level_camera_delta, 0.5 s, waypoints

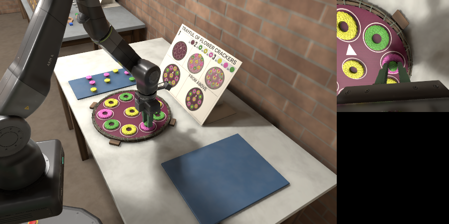R -51 699 790, 0 100 0, 58 0 -81, 24. Base. Camera 739, 3 63 77, 100 -4 0

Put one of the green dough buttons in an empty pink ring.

R500505501500500500514 B500500500
